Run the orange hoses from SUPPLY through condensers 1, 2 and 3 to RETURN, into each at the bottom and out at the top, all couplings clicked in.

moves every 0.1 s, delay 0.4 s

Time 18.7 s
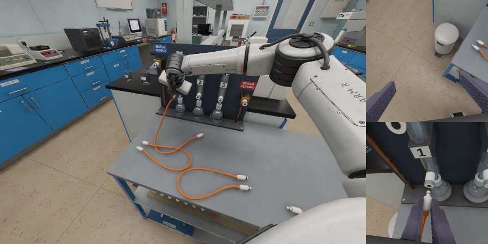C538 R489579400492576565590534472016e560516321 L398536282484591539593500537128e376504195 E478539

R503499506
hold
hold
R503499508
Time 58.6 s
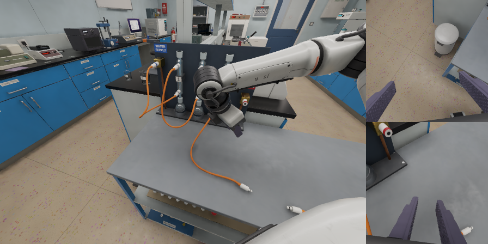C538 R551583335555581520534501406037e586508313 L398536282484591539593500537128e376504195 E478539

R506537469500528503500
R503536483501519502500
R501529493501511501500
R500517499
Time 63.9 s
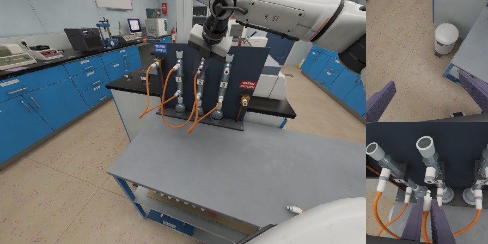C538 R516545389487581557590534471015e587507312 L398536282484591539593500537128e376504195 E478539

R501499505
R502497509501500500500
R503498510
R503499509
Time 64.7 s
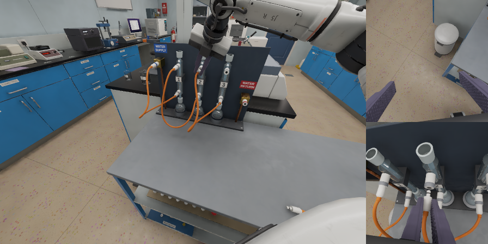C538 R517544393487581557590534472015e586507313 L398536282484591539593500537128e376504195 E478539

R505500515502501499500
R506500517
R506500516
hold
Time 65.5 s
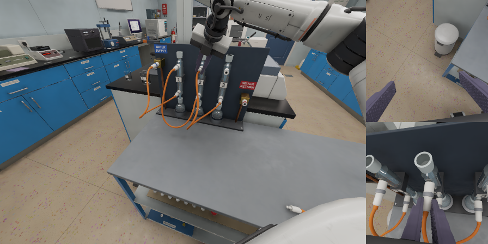C538 R519544398488582556590533472015e583508315 L398536282484591539593500537128e376504196 E478539

R500501499
hold
R499499497
R499493488
R498485476
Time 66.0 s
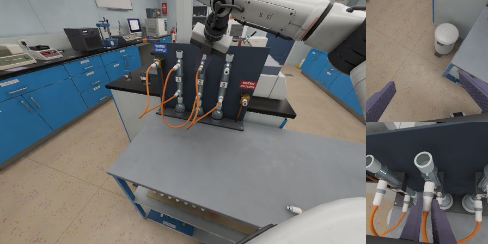C538 R518544397488582556590533472028e583507314 L398536282484591539593500537128e376504195 E478539

R500480462499496499500e515489488
R505481451498492496500e520489485
R513487446496486493500e526495483
R519494444495480491500
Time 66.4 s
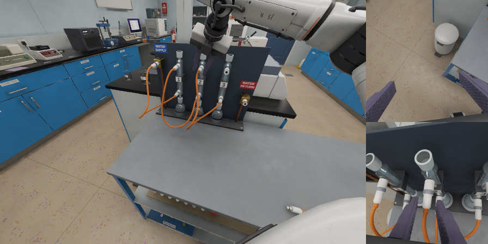C538 R518543395488582556590533472036e585507313 L398536282484591539593500537128e376504195 E478539

R523499444495476489500
R524500444496474488500
R523501446497475487500
R522501449498477488500e522507484
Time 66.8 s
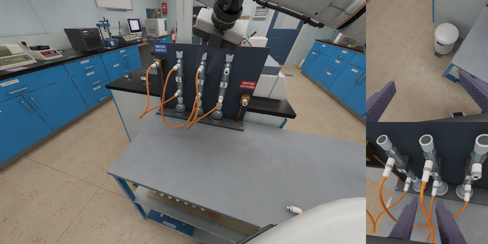C538 R521536375486584553595527482036e593503307 L398536282484591539593500537128e376504195 E478539

R519501459499481490500e517505486
R514501470499486493500e512505490
R507502484499492496500
R502501495
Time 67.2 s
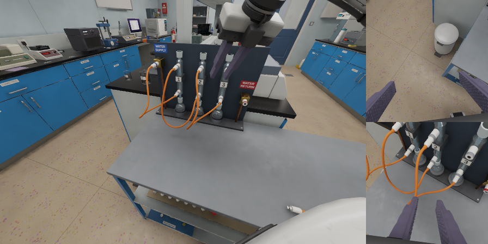C538 R530535351483589543598511517036e606507300 L398536282484591539593500537128e376504195 E478539

R500500499499500499500
hold
hold
B500500496
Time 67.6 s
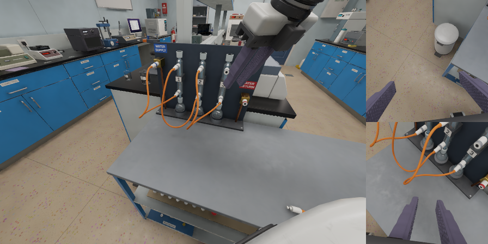C538 R537536338483590540593500537036e612510295 L398536282484591539593500537128e376504195 E478539

B500500489
B500500482
B500500475
R501500500 L500500501 B500500467
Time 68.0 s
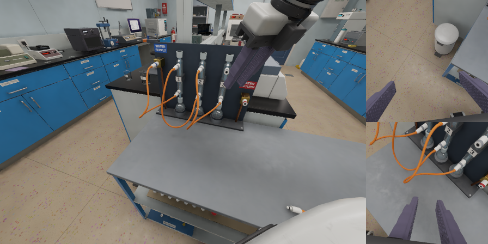C538 R537536338484591539593500537036e612509295 L398536282484591539593500537128e376504195 E478539

B500500460
R501500500 L501500501 B500500454
B500500448
B500500441
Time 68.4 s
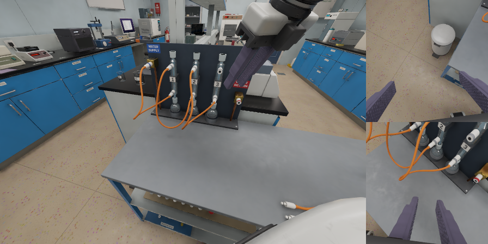C538 R537536338484591539593500537036e612509295 L398536282484591539593500537128e376504195 E478539

R501500500 B500500436
B500500432
B500500428
B500500425
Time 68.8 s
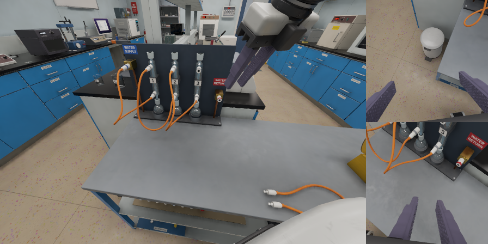C538 R537536338484591539593500537036e612509295 L398536283484591539593500537128e376504195 E478539

B500500422
B500500419
L501500500 B500500418
B500500417
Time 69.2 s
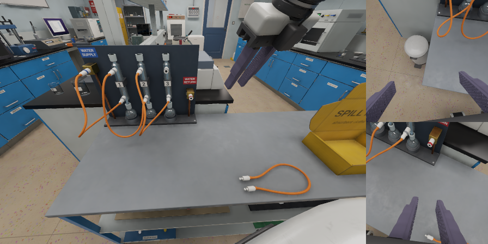C538 R537536338484591539593500537036e612510295 L398536283484591539593500537128e376504195 E478539

B500500417
B500500418
B500500419
B500500421
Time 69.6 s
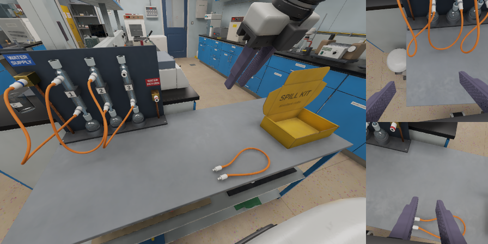C538 R537536338484591539593500537036e612510295 L398536283484591539593500537128e376504195 E478539

B500500423
B500500427
B500500431
B500500436
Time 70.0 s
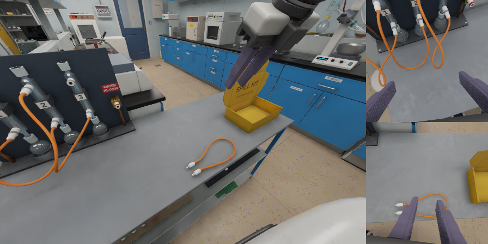C538 R537536338484591539593500537036e612510295 L398536283484591539593500537128e376504195 E478539

B500500440
B500500446
L499500500 B500500452
B500500459
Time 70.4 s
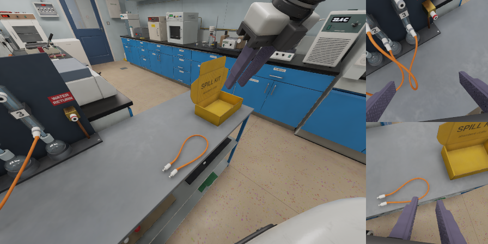C538 R537536338484591539593500537036e612510295 L398536283484591539593500537128e376504195 E478539

R499500500 B500500465
L500500499 B500500472
B500500480
B500500487
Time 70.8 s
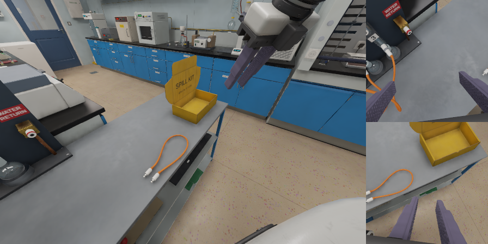C538 R537536338484591539593500537036e612510295 L398536283484591539593500537128e376504195 E478539

R499500500 L499500499
hold
hold
hold
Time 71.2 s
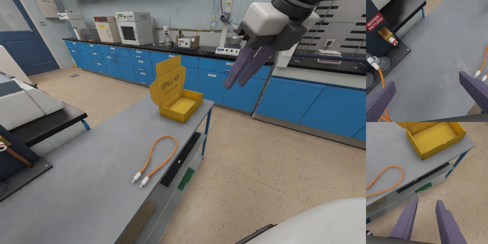C538 R537536338484591539593500537036e612510295 L398536283484591539593500537128e376504195 E478539

hold
E507500
E530500
E561501
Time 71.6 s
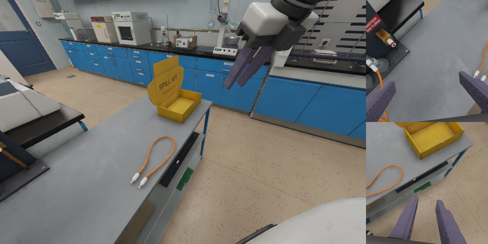C538 R537536338484591539593500537036e612509295 L398536282484591539593500537128e376504195 E478539

E590502
E602502
E594502
E566501
hold
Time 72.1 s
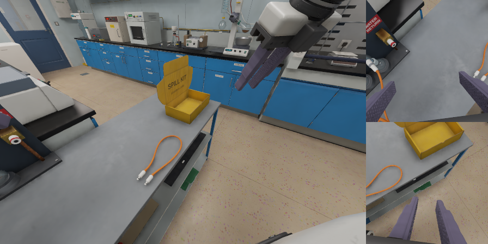C538 R548536333489591540596500527036e618509283 L404536293489591541596500527128e373504208 E484540

hold
hold
hold
hold
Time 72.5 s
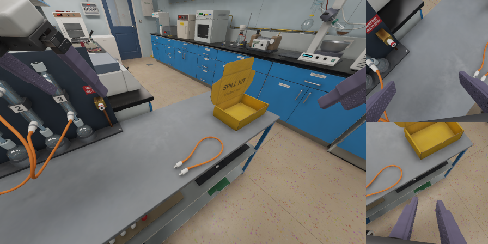C539 R585535306505591542599500488036e630509233 L436535325505591542599500488128e375504259 E507540

hold
L514498504500490500460
L528498507500479500460
L540505508500470500460
L544515506500463500460e558457524
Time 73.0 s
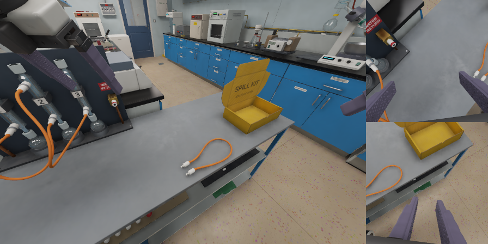C539 R589535302507591541598500483036e630509226 L441535328507591542598500483128e377504266 E510540

L543527502500460500460e566463525
L541535499500459499460e569475526
L539543497500458499460e570488527
L538547495500459499477e570499526
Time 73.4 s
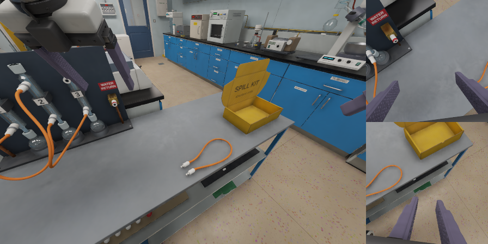C539 R589535302507591541598500483036e630509226 L452536331496591542599500510102e389493272 E510540

L538550493501459499500e567509525
L537550493501459499500e563518523
L537551493501459499500e558527522
L537551493501459499500e552534520
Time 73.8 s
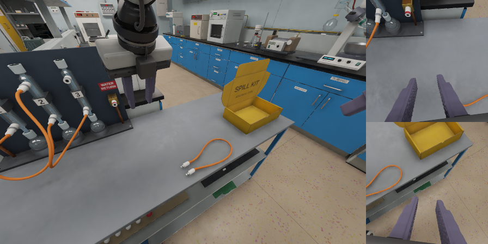C539 R589535302508591541598500483036e630509226 L470551331472591530575501567033e419481284 E510540

L536551493501459498500e545539518
L534552494501461498500e533547519
L527551496500467499500e522550518
L519549498500474499500e511548516
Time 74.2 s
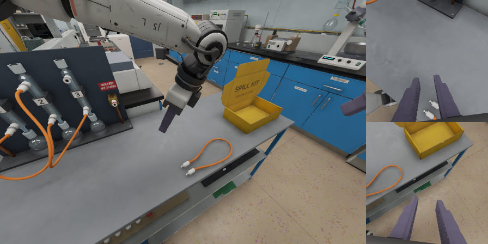C539 R589535302507591541598500483036e630509226 L486572328459591509521500598028e448489295 E510540

L510543499501482499500
L503534500501489499500
L501518500501495499500
L500505500
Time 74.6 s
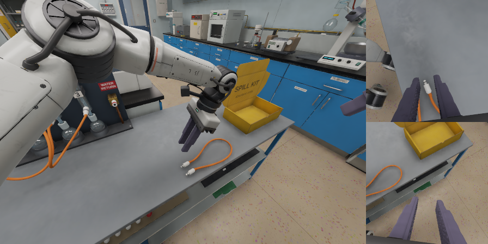C539 R589535302507591541598500483036e630509226 L501595325461591485465500594028e464509302 E510540

hold
hold
hold
hold
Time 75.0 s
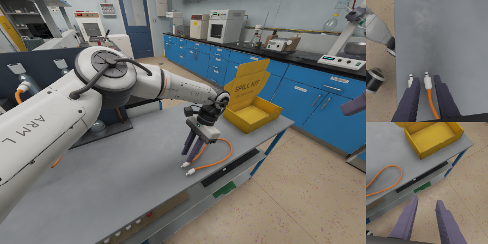C539 R589535302507591541598500483036e630509226 L503609325465591478447500585028e466520306 E510540

L500510500500499500500e499510503
L501519500e498520505
L500522500499499500500e501521504
L500520500
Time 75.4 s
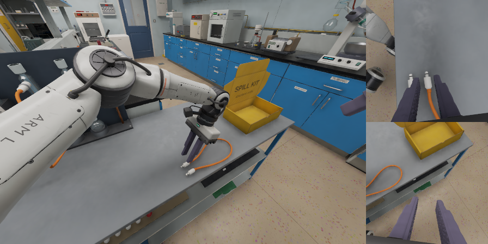C539 R589535302507591541598500483036e630509226 L503609325465591479448500585028e466520306 E510540

L500519500
L500517500
L500510500
hold
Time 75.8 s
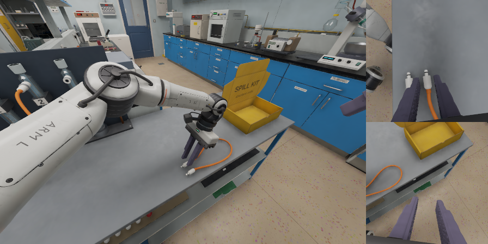C539 R589535302507591541598500483036e630509226 L503617325465591478446500584028e465526307 E510540

L500502500501500499472
hold
L500502500500500500500
hold
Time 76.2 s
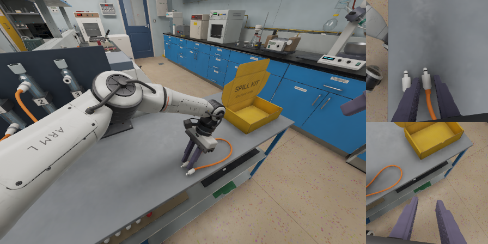C539 R589535302507591542598500483036e630509226 L503622325465591478446500584028e466530307 E510540

hold
hold
hold
hold
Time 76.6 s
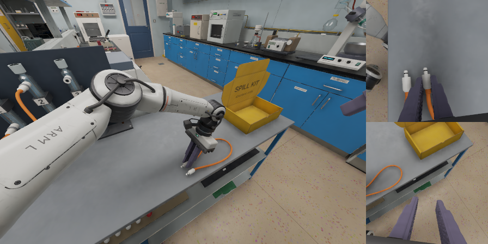C539 R589535302507591541598500483036e630509226 L504622325466591478446500584015e466530307 E510540

L498487501
L494472503500503500500
L481462508500511500500
L466461513499520500500
L454466519499527500500
L448473522500531500500e457468498
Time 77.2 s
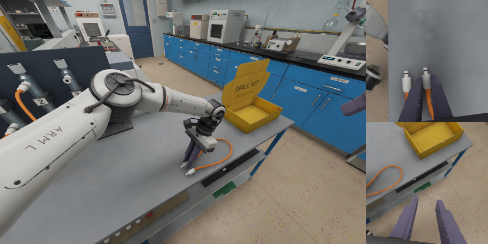C539 R589535302507591541598500483036e630509226 L503620325466591478446500584015e465529307 E510540

L445477522500533501500
L445477522500533501500
L445477522500532500500
L446477522499532500500
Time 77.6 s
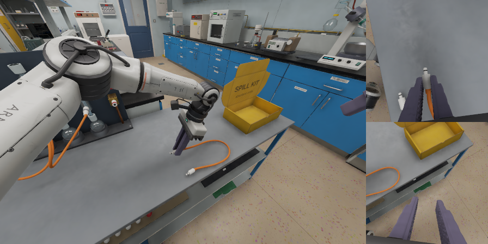C539 R589535302507591541598500483036e630509226 L490604331462592488472500596015e453515308 E510540

L446477522499533501500e437496480
L446477523500533501500e435503476
L446478524500532501500
L448480525500530501500e443517471
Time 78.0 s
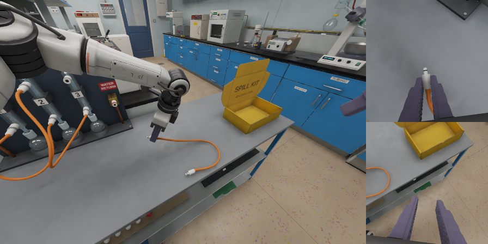C539 R589536302507591541598500483036e630509226 L466594340461592509521499598015e429504304 E510540

L456485528500525501500e457521477
L464490530500519501500e475515485
L474495529500513501500e490507494
L482498526500508501500
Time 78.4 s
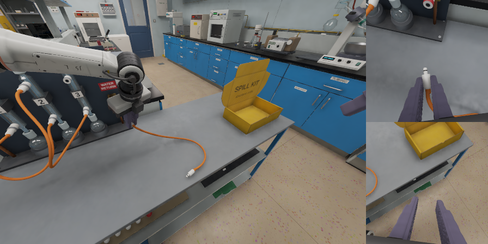C539 R589535302507591542599500483036e630509226 L442584350470592526565500576015e401505293 E510540

L490500515500504500500
L497500505
hold
hold
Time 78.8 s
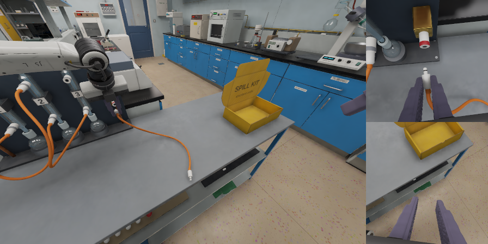C539 R589535302507591541598500483036e630509226 L426579363479592534585500553015e388511286 E510540

hold
hold
L499499505
L498499510500501500500
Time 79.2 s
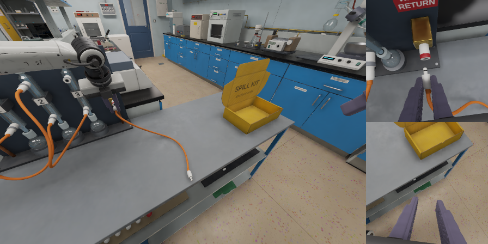C539 R589535302507591541598500483036e630509226 L424579367480592534587500550015e388512286 E510540

L497500510
L496500509
L495499509
L495500510
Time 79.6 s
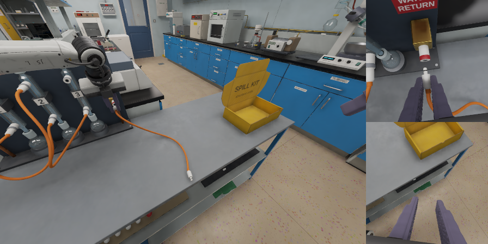C539 R589535302507591541598500483036e630509226 L423579368480592534587500550015e389512287 E510540

L496500507501500501500
hold
hold
L496499508
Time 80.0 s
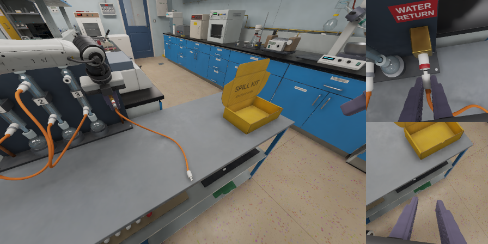C539 R589535302507591541598500483036e630509226 L422579372481592534587500549015e390512288 E510540

L494499511
L493499514503500501500
L491500517
L491500517
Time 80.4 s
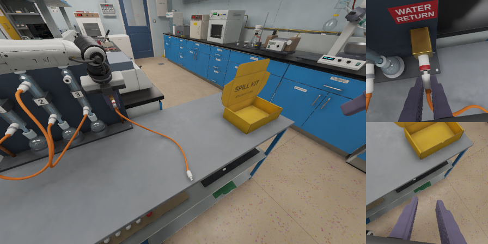C538 R589535302507591542598500483036e630509227 L421579373480592534587501549015e390512289 E510540

hold
hold
L492500515
L492500515
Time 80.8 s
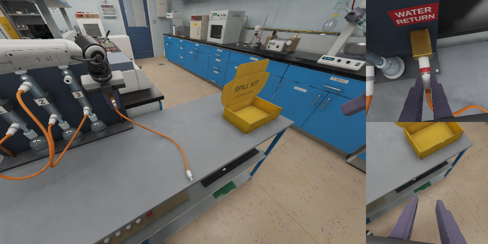C538 R589535302507591542598500483036e630509227 L420579374481593532587501549015e391513291 E510540

L490500518
L489500520
L489500520
hold
hold
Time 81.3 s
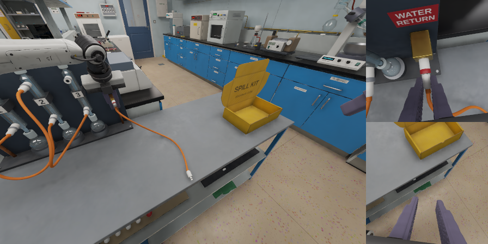C538 R589535302507591542598500483036e630509227 L420579375481593532587501549015e391513291 E510540

L495500509504500501500
L500500501501500500521
L501500499500500500500
hold
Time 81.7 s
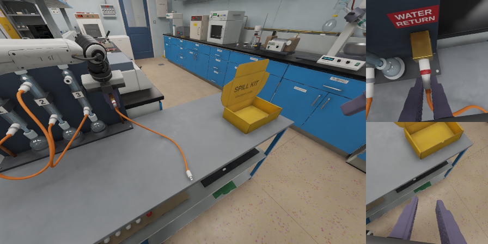C538 R589535302507591542598500483036e629509227 L420579375481593531587501549015e392513292 E510540

hold
L501499498
L507492489
L514484478500499500500
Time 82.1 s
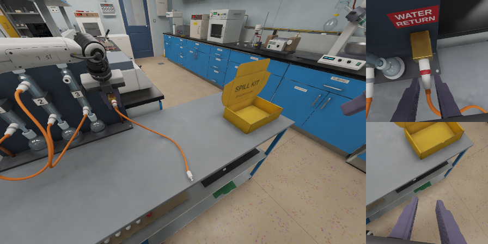C539 R589535302507591541598500483036e630509226 L421579374481593531587501549036e392513290 E510540

L524478466501491501500e502483493
L532478459501481501500e511478498
L537484458501471502500e525477508
L538490461502463502500e539478516
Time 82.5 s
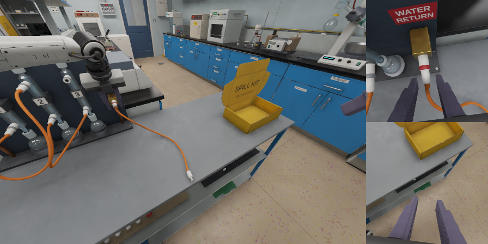C539 R589535302507591541598500483036e630509226 L423577370481593531587501549036e391512289 E510540

L539495465502459502500e548480519
L539498467501458503500
L538502469500458503500
L538506471500458503500
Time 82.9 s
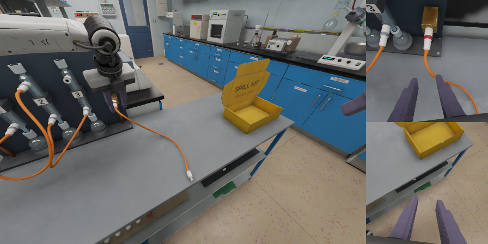C539 R589535302507591541598500483036e630509226 L437569354470592526566501575036e396504289 E510540

L539509473500458503500
L540512475500458503500
L539516477500459503500e538511510
L539519478499459503500
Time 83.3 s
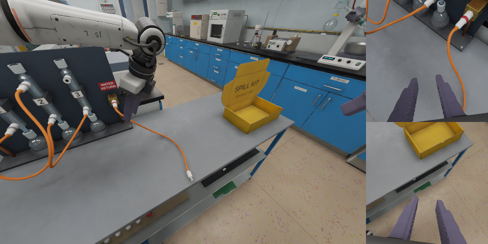C539 R589535302507591541598500483036e630509226 L453568340456590503509501600036e417498297 E510540

L540521480499458503500
L540524482498458502500
L540525482498459501500
L540525482498459501500
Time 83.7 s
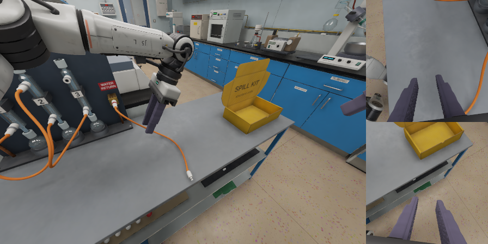C539 R589535302507591541598500483036e630509226 L471574329458587474449500586036e436501303 E510540

L540526483497459501500e497513505
L538528484497459501500
L533534486497462500500
L525539490498467499500
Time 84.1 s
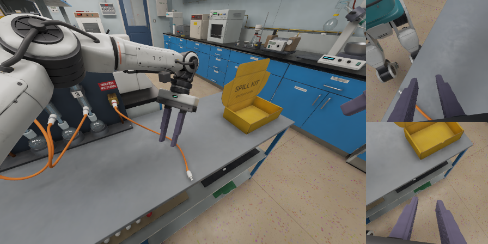C539 R589535302507591541598500483036e630509226 L488584320479585451408500539036e445510307 E510540

L514539494498476499500
L506532498499485499500e485520504
L502518500500492499500e487514502
L500506501
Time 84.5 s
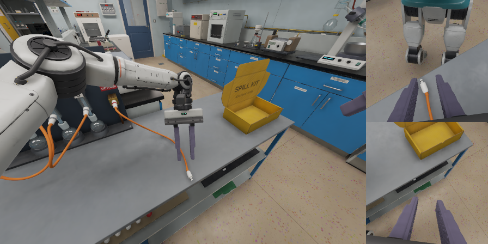C539 R589536302507591541598500483036e630509226 L504598314510582443402499482036e442517309 E510540

hold
hold
L500509500
L499518499
